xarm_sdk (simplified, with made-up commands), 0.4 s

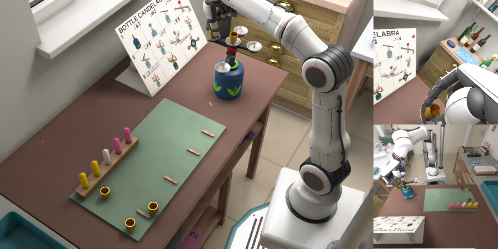R 552 -345 1060, 1 1 -100, 9 -100 0, 1, tips 3 49 177, 40 79 178, 9 63 100, -14 59 89, -31 58 80. Camera 188 834 1934, 24 -62 -75, -93 -37 1
arm.set_servo_cartesian([551.9, -345.4, 1059.5, -179.8, -0.6, 4.9])
arm.set_gripper_position(5)
arm.move_thumb(2.7, 49.1, 177.0)
arm.move_index(39.6, 79.1, 177.9)
arm.move_middle(9.3, 63.2, 99.8)
arm.move_ring(-13.9, 58.6, 88.9)
arm.move_little(-30.7, 57.7, 80.1)

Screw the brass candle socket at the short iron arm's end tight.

arm.set_servo_cartesian([552.0, -345.6, 1059.5, -179.8, -0.6, 4.9])
arm.set_gripper_position(3)
arm.move_thumb(17.3, 59.5, 176.0)
arm.move_index(32.8, 68.3, 173.8)
arm.move_middle(9.3, 63.1, 99.8)
arm.move_ring(-14.0, 58.5, 88.6)
arm.move_little(-30.3, 57.7, 80.1)
